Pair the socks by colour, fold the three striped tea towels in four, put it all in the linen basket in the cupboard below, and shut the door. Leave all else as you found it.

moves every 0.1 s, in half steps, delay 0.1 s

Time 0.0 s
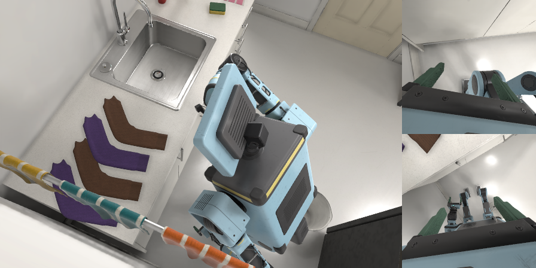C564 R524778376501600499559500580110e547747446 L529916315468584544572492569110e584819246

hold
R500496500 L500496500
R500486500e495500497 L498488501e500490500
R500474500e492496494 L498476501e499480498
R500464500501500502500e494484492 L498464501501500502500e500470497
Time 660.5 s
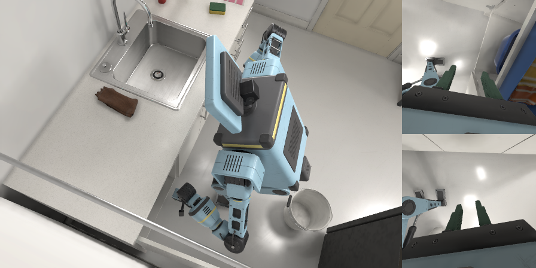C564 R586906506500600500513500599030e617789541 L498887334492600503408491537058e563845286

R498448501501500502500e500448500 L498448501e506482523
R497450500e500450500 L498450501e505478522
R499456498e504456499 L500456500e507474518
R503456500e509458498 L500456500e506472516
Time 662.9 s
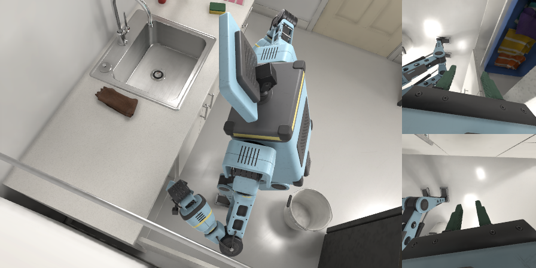C564 R587881506500600500513500599030e621766539 L496827334503596528408492538058e546811275

L489412506514500499500e463406445
L481430515508500504500e463400452
L471448524502500509500e456404466
L470468527499500508500
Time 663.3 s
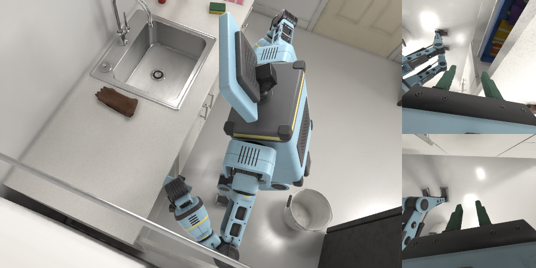C564 R587881506500600500513500599030e621766539 L491811338500594533408487538058e537789265

L475484523499500506500
L481492521498500504500
L482492520498500504500
L482490520499500506500
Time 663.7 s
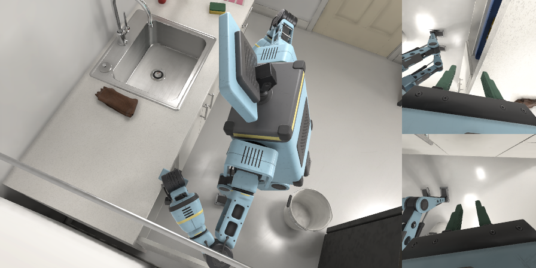C564 R587881506500600500513500599030e621766539 L487808342497595532409484538058e530777264

L482492520499498506500
L481492518e475472505
L477490522498500504500
L468490534498500507500
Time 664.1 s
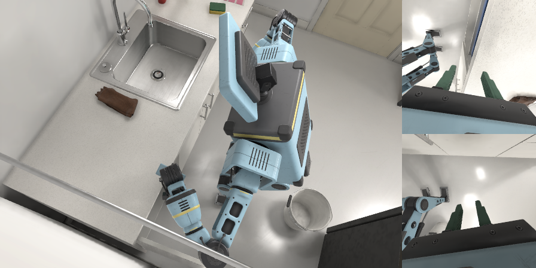C564 R587881506500600500513500599030e621766539 L482807347494595531409482537058e524773265

L462488545498498510500
L458486550496498511503
L456484557494498508500e423542576
L454484567492494506500e419510577
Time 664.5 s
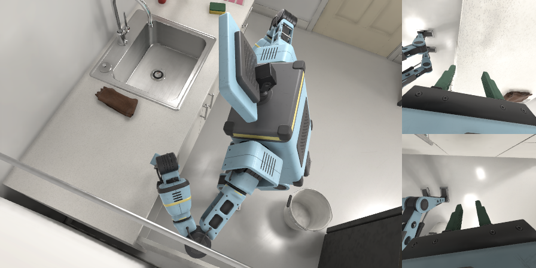C564 R587881506500600500512500599030e621766539 L474804358487595528410477537061e508786280

L452484574491492505500e417480576
L453482575490492503500e423466574
L456484578491494502500e431464580
L460486580491494502500e440464581
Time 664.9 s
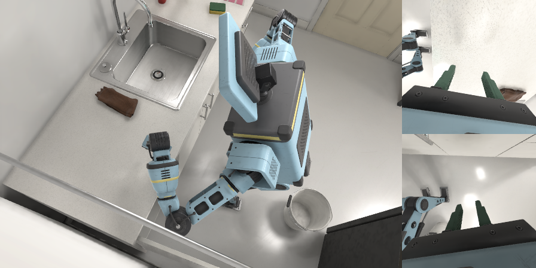C564 R587881506500600500512500599030e621766539 L463800374484597520408478534061e491781297

L461488581490492503500e445458584
L460488580490492503503e453462588
L458490581491492502500e461466591
L459494583491492502500e467462589
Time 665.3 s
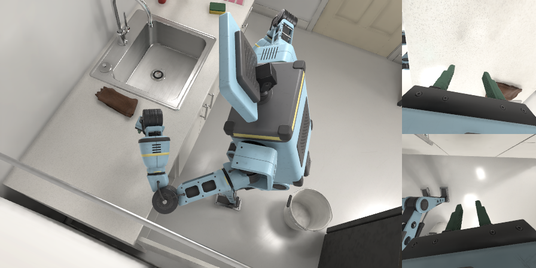C564 R587881506500600500513500599030e621766539 L455798392482598511407480530064e481772316

L458496581493494501500e476468590
L457498580494494499500e484480591
L457504577497492497500e490484594
R500500500 L458512578498492494500
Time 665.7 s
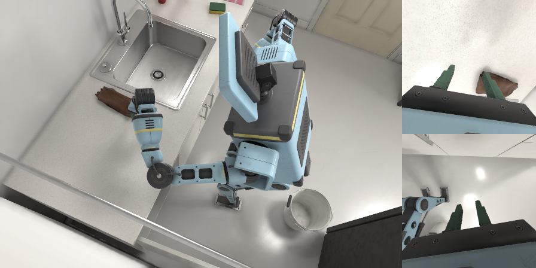C564 R587881506500600500513500599030e621766539 L445798410483598504405482526064e477767337

L457514580499492493500
L456518578501494494500
L464518563501496494500
L474514544500496497500
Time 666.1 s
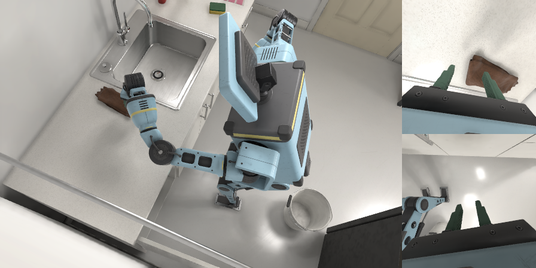C564 R587881506500600500513500599030e621766539 L437802426488599502403488521064e479764358

L485508526
hold
hold
hold
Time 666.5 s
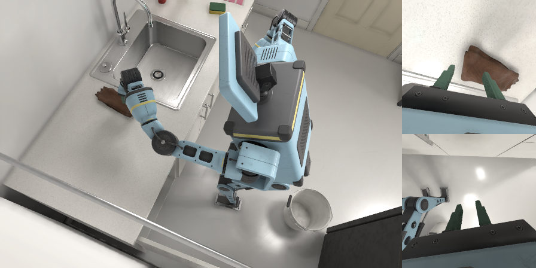C564 R587881506500600500513500599030e621766539 L435802429488599502403488520064e480763363

L492518499502494496500
L484536500501490494500
L488546502499492496500
L496542501500496497500
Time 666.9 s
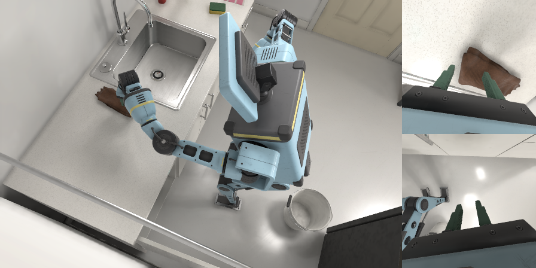C564 R587881506500600500513500599030e621766539 L433809429491600502402491515064e481766365

L500532500
L499520498
L500516500
L500516500
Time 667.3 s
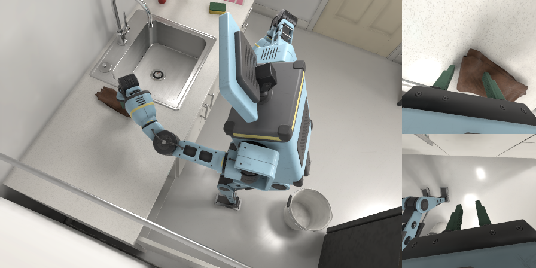C564 R587881506500600500513500599030e621766539 L433814429491600502401491514065e481769365

L500510500
hold
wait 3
L500508500499500498491
hold
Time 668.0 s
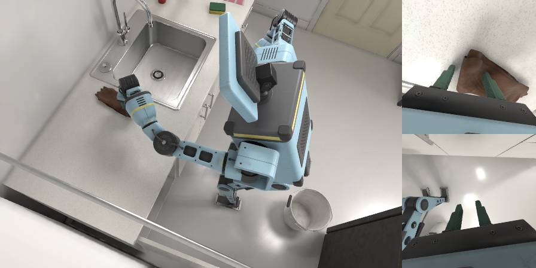C564 R587881506500600500513500599030e621766539 L433815429491600502401490514064e481769365

hold
L502508499
L502508499499500498492
hold
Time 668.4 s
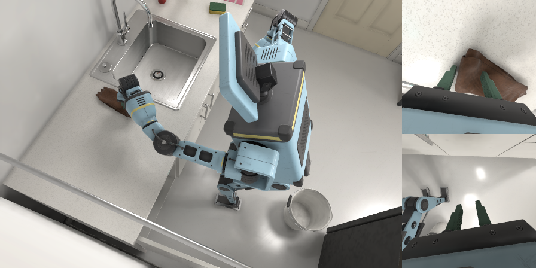C564 R587881506500600500513500599030e621766539 L432815429490599502402490514050e481769365

hold
hold
L503508497500500497490
L503506497
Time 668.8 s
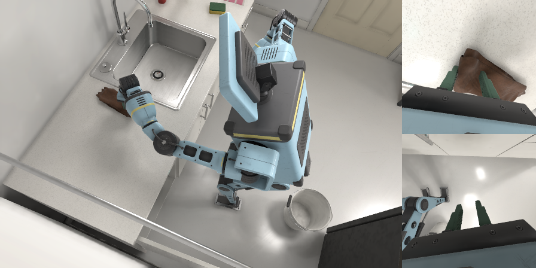C564 R587881506500600500513500599030e621766539 L432814429490599502402489514039e481769365

hold
L502508499
L502508499497500497490
L502506499497500497490
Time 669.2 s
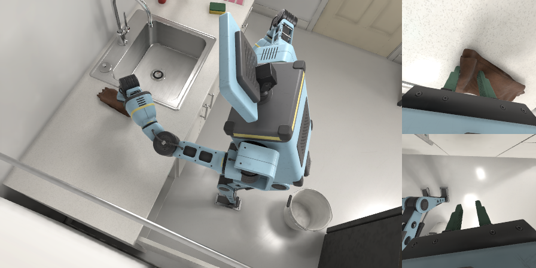C564 R587881506500600500513500599030e621766539 L432814429490599502402490514030e481769365

hold
hold
L503508500500500497492
hold
hold
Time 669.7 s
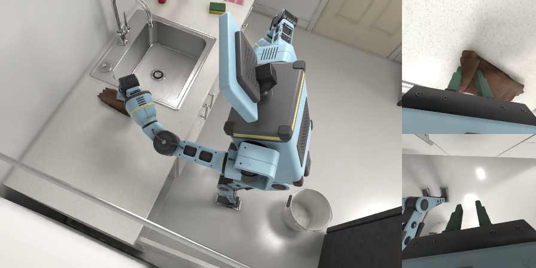C564 R587881506500600500513500599030e621766539 L432814429490600502401490514023e481769365

L502508499
L502508499499500498490
L502508499499500498490
L502508499499500498492
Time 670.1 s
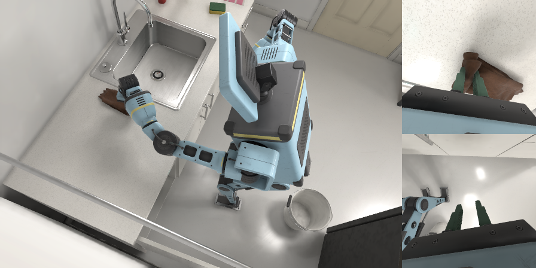C564 R587881506500600500513500599030e621766539 L432814429490600502401490514015e481769365

L502508499499500498492
L503508500500500497495
L503506500500500497495
L502506499499500498495
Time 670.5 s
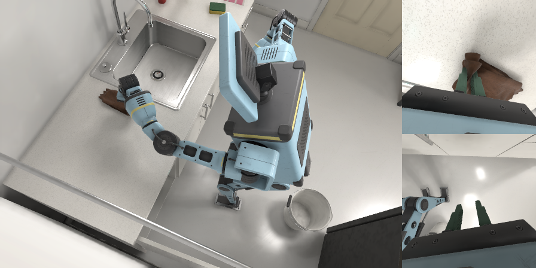C564 R587881506500600500513500599030e621766539 L432814429491600502401490514008e481769365

hold
hold
hold
hold
L502504499
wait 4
L500494500
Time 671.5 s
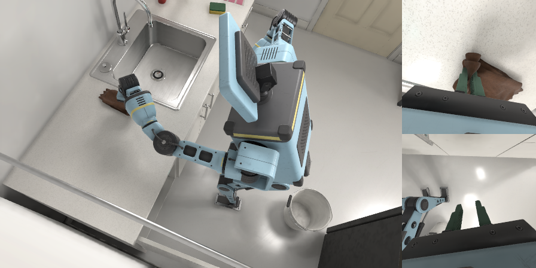C564 R587881506500600500513500599030e621766539 L432814429491600502401490514008e481768365

L500484500e499484498
L503472500
L502464499
L500460500
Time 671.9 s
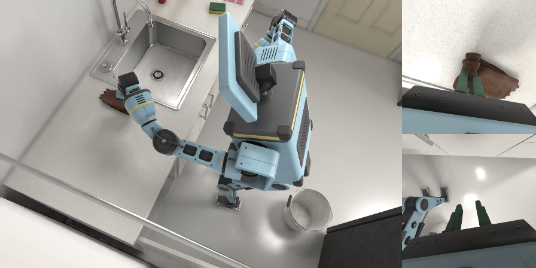C564 R587881506500600500513500599030e621766539 L433808429491600502401491514008e481765365

L500460500
L500460500
L500462500
L501468502
